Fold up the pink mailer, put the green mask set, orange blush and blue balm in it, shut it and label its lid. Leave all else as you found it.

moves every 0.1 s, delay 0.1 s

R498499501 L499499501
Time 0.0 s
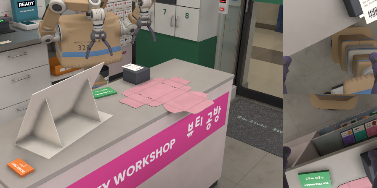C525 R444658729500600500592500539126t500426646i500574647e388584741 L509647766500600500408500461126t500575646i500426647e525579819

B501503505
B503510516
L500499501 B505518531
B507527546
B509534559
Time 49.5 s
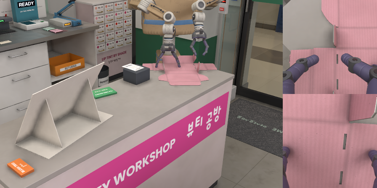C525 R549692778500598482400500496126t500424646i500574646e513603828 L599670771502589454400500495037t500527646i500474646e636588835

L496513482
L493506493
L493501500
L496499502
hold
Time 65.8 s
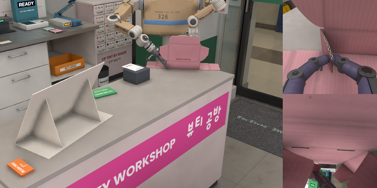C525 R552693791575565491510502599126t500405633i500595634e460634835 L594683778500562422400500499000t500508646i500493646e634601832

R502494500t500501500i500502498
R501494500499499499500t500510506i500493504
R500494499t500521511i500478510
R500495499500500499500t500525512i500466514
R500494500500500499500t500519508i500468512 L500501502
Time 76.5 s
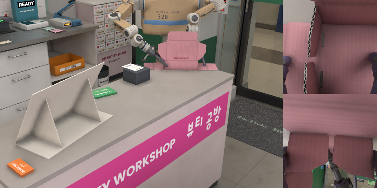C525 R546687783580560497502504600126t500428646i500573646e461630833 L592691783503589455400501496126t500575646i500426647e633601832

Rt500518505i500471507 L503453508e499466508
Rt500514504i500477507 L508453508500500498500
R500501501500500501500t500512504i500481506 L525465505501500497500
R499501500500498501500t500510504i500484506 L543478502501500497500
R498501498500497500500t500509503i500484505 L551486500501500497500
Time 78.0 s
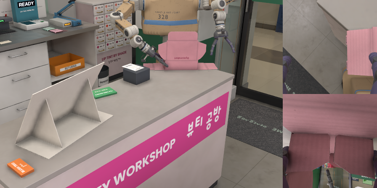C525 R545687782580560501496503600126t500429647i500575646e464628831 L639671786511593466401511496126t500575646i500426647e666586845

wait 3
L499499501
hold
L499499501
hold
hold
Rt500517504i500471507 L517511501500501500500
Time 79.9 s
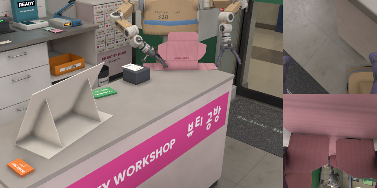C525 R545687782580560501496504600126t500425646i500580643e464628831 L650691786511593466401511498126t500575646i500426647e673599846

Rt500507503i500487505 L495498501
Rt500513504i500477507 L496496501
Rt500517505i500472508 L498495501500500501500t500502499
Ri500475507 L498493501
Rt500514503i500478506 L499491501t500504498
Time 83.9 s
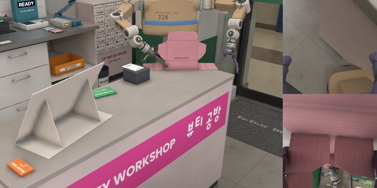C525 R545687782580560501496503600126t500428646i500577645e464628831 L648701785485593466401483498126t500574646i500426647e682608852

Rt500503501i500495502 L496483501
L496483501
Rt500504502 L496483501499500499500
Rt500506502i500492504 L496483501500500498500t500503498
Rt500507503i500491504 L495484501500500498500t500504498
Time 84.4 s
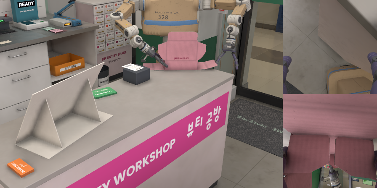C525 R545688782580560501496503600126t500427646i500578644e464628831 L647694785485593465401483498126t500573647i500426647e683604853

Ri500490504 L494483500500500497500
Rt500506502i500491504 L493482501500500496500
Rt500505502i500493503 L491481500500500496500
L490482499498500495500t500503499
Rt500504501i500493503 L489483499496500493500
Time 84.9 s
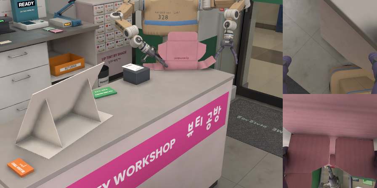C525 R545688782580560501496503600126t500427646i500579644e464628831 L645686785490593466401489498126t500574646i500426647e680599851

Rt500503501i500494503 L488486497496500493500t500503499
L487491495496500495500
L486498494495500496500
Ri500494503 L486505493495500497500
L489512494495500501500t500502499
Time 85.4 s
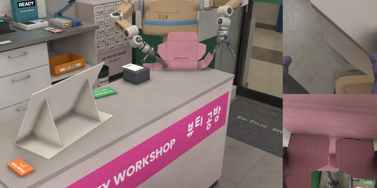C525 R545688782580560501496503600126t500425645i500580644e464628831 L639681782499591459400498498126t500575646i500426647e674596848

Rt500503502 L492516495495499504500
Rt500503501i500493503 L494514496495499504500t500501499
L495508497495500501500
Rt500507502i500489504 L497503498t500499500
Rt500509503i500486505 L498500500499500500500
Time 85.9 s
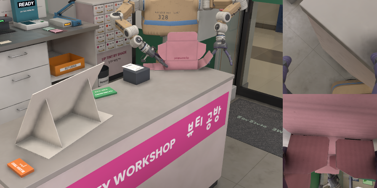C525 R545688782580560501496503600126t500425645i500581644e464628831 L635688779497587451400495498126t500577645i500426647e674602846

Rt500512504i500483506
Rt500515505i500478507 Lt500499501
Rt500519505i500473508
Rt500517505
Rt500513504i500480507 Lt500499500
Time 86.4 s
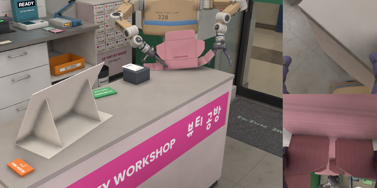C525 R545688782580560501496503600126t500427646i500578644e464628831 L634688779496587450400495498126t500575646i500426647e674602846

Rt500510503i500483506
Rt500507503i500488505 L502499502
Rt500506502i500490504 L510501505503500497500
Rt500505502i500491504 L519503509506500494500t500501500
R500500502t500504501i500492503 L523502511508500493500
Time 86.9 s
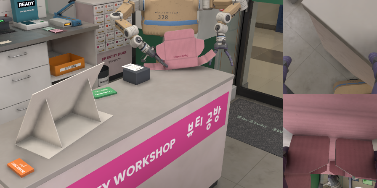C525 R545688782580560501496503600126t500427646i500579644e464628831 L637689780499588453400498498126t500574646i500426647e674602846

R500501502i500493503 L524501512509500493500
Rt500503501i500494503 L521499511509500493500
R499501501 L518498509507499493500
R498502501 L512498506504499496500
Rt500503501 L508498503
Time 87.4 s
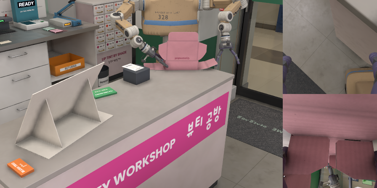C525 R545688782580560501496503600126t500426645i500580644e465629831 L649690785510593465401510498126t500575646i500426647e673599846

Ri500493503 L504499501
Rt500503501
Ri500493503
hold
hold
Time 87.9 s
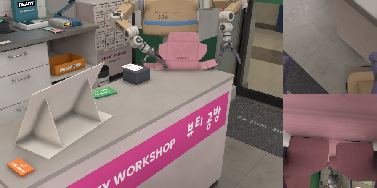C525 R545688782580560501496503600126t500425645i500581644e465629831 L650690785510594466401510498126t500575646i500426647e674599846

Ri500494503 L500489499500501500500
L500480497e496487500
L496481498500501499500
L492487500
L490489501500500500500
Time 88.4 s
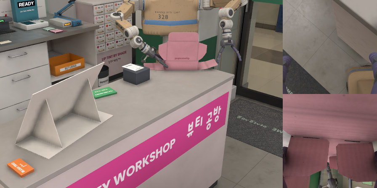C525 R545688782580560501496503600126t500425645i500582643e465628831 L650684784510594466401511500126t500575646i500426647e673595847

L490488501
Rt500505502i500490504 L490487502500500499500
Rt500508503i500485506 L489488501500500498500
Rt500511504i500482507 L488491500498500499500t500505498
Rt500513504i500479507 L488494498496501500500t500507497
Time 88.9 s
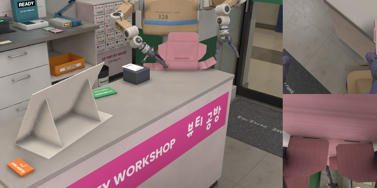C525 R545689782580560501496503600126t500425645i500581644e465628831 L645678784512593466401512499126t500569648i500426647e670592845

Rt500513504i500478507 L487498497495501500500t500509496
Ri500481506 L486501495495501500500t500511496
Rt500509503i500486505 L486507493495501502500t500511496
Rt500507503i500490504 L489512493495500504500t500509496
Rt500506502i500492503 L492515495495500506500
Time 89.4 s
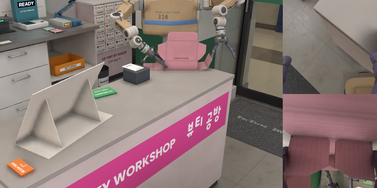C525 R544688782580560501496503600126t500427646i500577645e465628831 L639680781509590458401510500126t500577645i500426647e668593844

Rt500505502i500493503 L494516495495500508500t500502499
Rt500504502i500494503 L495516496495500509500t500499500
Rt500504501 L496513496495500509500t500499501
Rt500504501i500494502 L498506498497501506500t500498501
Rt500504501i500493503 L499501500
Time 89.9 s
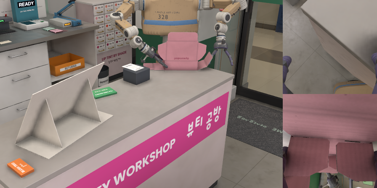C525 R544689782580560501497503600126t500426645i500580644e464629831 L635688778497587450400496499126t500578645i500426647e673601845

Lt500498501
Rt500503502i500494503
Lt500498501
hold
Rt500505502i500492503 Lt500499500
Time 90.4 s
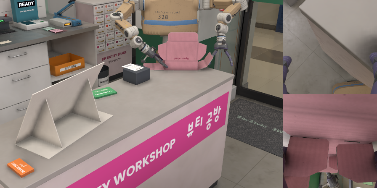C525 R545689782580560501496504600126t500424645i500581643e464629831 L635688777495587450400495500126t500575646i500426647e674602846

Rt500509503i500487505 L498497501t500492500i500508500
Rt500512504i500482507 L495492498t500488500i500512500
Rt500515504i500479507 L491489496t500489500i500511500
Rt500518505i500473508 L491490498500500502500t500491499i500510499
Rt500516504i500476507 L492492500500500504500t500494500i500511500
Ri500477507 L492494500500500506500t500495500i500511500
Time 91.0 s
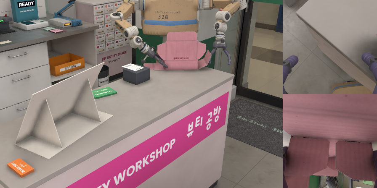C525 R544688782580560501496503600126t500427646i500578645e465629831 L632685776494586450400494500105t500561646i500439647e673600845

Rt500512504i500482506 L491494500500500507500t500495500i500512500
Rt500509503i500487505 L491495500500500507500t500494500i500512500
Rt500507503i500490504 L490495501500500507500t500493500i500512500
Rt500506502i500493503 L490495501500500507500t500493500i500512500
Rt500505502i500493503 L490495500500500507500t500493500i500512500
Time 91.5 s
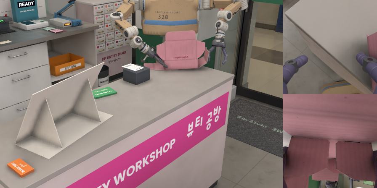C525 R544688782580560501497503600126t500426645i500579645e464629831 L627683776483585450402481501079t500551647i500456647e675601847

Rt500505502i500494503 L489497500500500508500t500492500i500505500
Rt500504502 L489498500500500509500t500492500i500505500
Ri500494502 L490498501500500510500t500492500
R501499502t500504502 L490498501500499511500t500500499
L489499500500500511500t500492498i500515497
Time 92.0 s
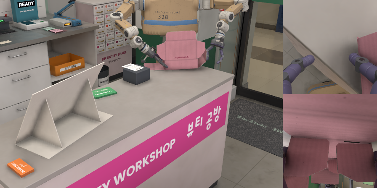C525 R545689782580560501497503600126t500425645i500580644e464629831 L621682775468581450407464501055t500538647i500467647e679606849

Ri500494503 L490499500500500511500t500483496i500527492
Rt500508503i500490505 L489499501499499513500t500477495i500531489
Rt500513504i500482507 L489499501498499514500t500501501i500490502
Rt500518505i500474508 L490499501498499514500t500510503i500479506
Rt500514504i500478507 L490498500499499513500t500516504
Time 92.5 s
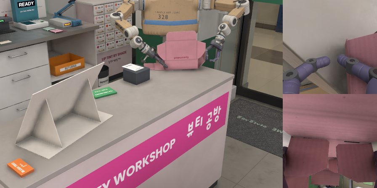C525 R545689782580560501497504600126t500426646i500580644e464629831 L615682775452572449417445500012t500520643i500492640e682611852

Rt500510503i500484505 L487496500499499513500t500511502
Rt500507502i500491503 L486495501498499511500t500508501
Rt500505502i500494503 L484495501498499510500t500506501
Rt500504501i500495502 L482496501499499509500
Rt500503501i500496502 L482496501499499506500
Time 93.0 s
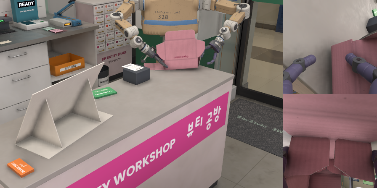C525 R545688782580560501497503600126t500428646i500577645e464629831 L608680774439558446431428500050t500535646i500469647e684618854

L483496501498498503500t500502501
Rt500503501 L482498501498498500500e490501491
Ri500494502 L480500502499499497500t500504501e487499488
R503498502499499500500t500502501 L480501503499500495500e486498487
R504498501i500489505 L482502504499501494500t500508501
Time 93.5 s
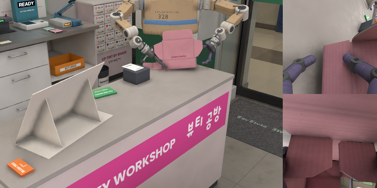C525 R544689782580560501496503600126t500427645i500584642e464628831 L600679773439554442434424499044t500529646i500468647e681620851

Rt500503502i500481509 L488502504t500510501
Rt500507503i500471512 Lt500513502
Rt500512504i500461514 Lt500516502
Rt500521505i500448514 Lt500517502
Rt500525505i500440512 Lt500519502
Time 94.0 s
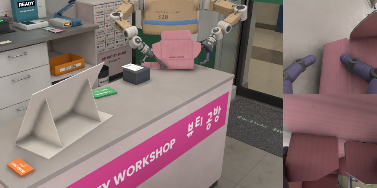C525 R543689782580560502495503600126t500428646i500587640e464628831 L597679773442556441431428499040t500525645i500468647e679619849

Ri500443511 Lt500519502
Ri500444512 Lt500520503
Rt500523504i500448512 L495503504500503498500t500520503
Rt500519504i500454512 L496505503500505497500t500521503
Rt500514503i500462512 L497507503501506497500t500520502
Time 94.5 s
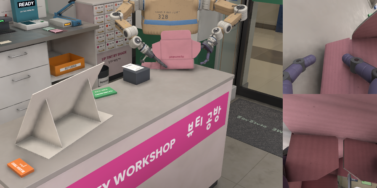C525 R543689782580560502495503600126t500434648i500585641e464628831 L598680773442556441431428500044t500529645i500468647e679619849

Rt500509502i500467511 L498507502500506497500
Rt500506502i500471511 L499507502500507497500t500519501
Rt500504502i500475510 L499506502500507497500t500517501
Rt500503501i500477509 L500505501500507497500t500515501
Rt500503501i500479509 L501503501500506496500t500512501
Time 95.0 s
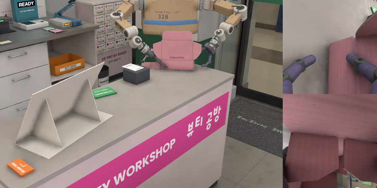C525 R544689782580560502495503600126t500432647i500585641e464628831 L600683772439558446429430505051t500536646i500468647e678619849

L500501501500505497500t500510501
L499500502500504497500t500508501
Ri500480508 L498500503500503498500t500506500
Lt500504500
Lt500503500
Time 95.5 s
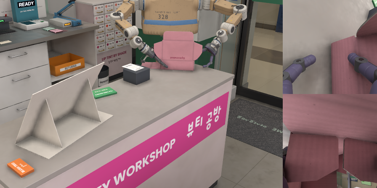C525 R544689782580560502495503600126t500431647i500585641e465628831 L602684771438560450427433510054t500539647i500468647e677618848

Rt500505502i500478509 Lt500503500
Rt500508502i500476509 Lt500502501
Ri500475510 Lt500502501
Lt500502501
Rt500504502i500485507 L499499502500501496500t500502500
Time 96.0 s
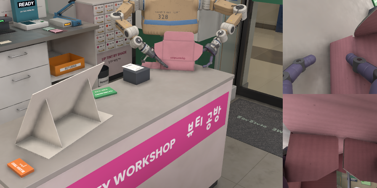C525 R544689782580560502495503600126t500432647i500585641e465628831 L602684772438560451427433510050t500535646i500468647e677618848

Rt500501500i500498501 L499497501498501489500t500502500
Rt500498500i500502498 L499494501497501484500t500502500
L499493502497501481500
L499493502497500480500t500502501
L500493501497500480500
